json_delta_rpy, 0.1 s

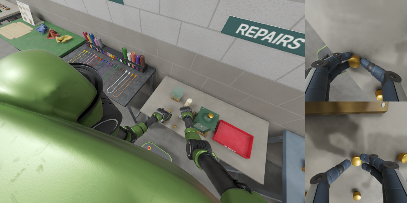R 557 -9 31, -8 -1 -100, -99 -7 8, 21, tips 0 -20 145, 12 16 146, -12 19 146. L 430 113 16, -6 4 -100, 80 -59 -7, 19, tips 0 17 144, 12 -19 146, -12 -19 146. Base. Camera 89 36 1018, 40 26 -88, 54 -84 0

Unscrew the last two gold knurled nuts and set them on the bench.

{"right": {"position": {"x": 0.6, "y": -4.8, "z": 23.0}, "rotation": {"roll": 0.0, "pitch": -0.1, "yaw": -4.8}, "grip": 0.34, "thumb": {"thumb_x": 0.0, "thumb_y": -1.0, "thumb_z": 1.0}, "index": {"index_x": 0.0, "index_y": 2.1, "index_z": 1.0}, "middle": {"middle_x": 0.0, "middle_y": 1.9, "middle_z": 1.0}}, "left": {"position": {"x": 0.7, "y": -0.7, "z": 17.9}, "rotation": {"roll": 0.0, "pitch": 0.0, "yaw": -0.5}, "grip": 0.43, "thumb": {"thumb_x": 0.0, "thumb_y": 10.6, "thumb_z": -0.2}, "index": {"index_x": 0.0, "index_y": -7.9, "index_z": 0.0}, "middle": {"middle_x": 0.0, "middle_y": -7.9, "middle_z": 0.0}}}
